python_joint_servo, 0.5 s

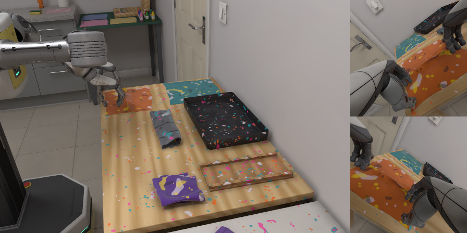R joints 88 46 -89 130 -133 83 -71, 476 -70 839, 1 2 -100, 100 1 1, 37, tips 14 24 134, 25 77 135, 7 78 135, -11 78 131. L joints 33 34 -54 144 13 -115 75, 471 112 840, 2 -2 -100, -100 -2 -2, 37, tips 14 -24 134, 25 -77 135, 7 -77 135, -11 -78 131. Torso joints 632. Base. Camera 528 -1284 1427, 16 86 -49, 98 -20 -4
right.servo_j([1.530, 0.804, -1.553, 2.268, -2.318, 1.454, -1.246])
right.gripper.move(0.037)
right.move_thumb(0.014, 0.024, 0.134)
right.move_index(0.025, 0.077, 0.135)
right.move_middle(0.007, 0.078, 0.135)
right.move_ring(-0.011, 0.078, 0.131)
left.servo_j([0.571, 0.586, -0.943, 2.518, 0.218, -2.004, 1.305])
left.gripper.move(0.037)
left.move_thumb(0.014, -0.024, 0.134)
left.move_index(0.025, -0.077, 0.135)
left.move_middle(0.007, -0.077, 0.135)
left.move_ring(-0.011, -0.078, 0.131)
torso.move(0.632)
base.move(0.000, 0.000, 0.000)

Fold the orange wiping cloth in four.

right.servo_j([1.495, 0.786, -1.576, 2.261, -2.368, 1.454, -1.231])
left.servo_j([0.538, 0.595, -0.976, 2.495, 0.176, -1.961, 1.301])
left.move_index(0.025, -0.076, 0.135)
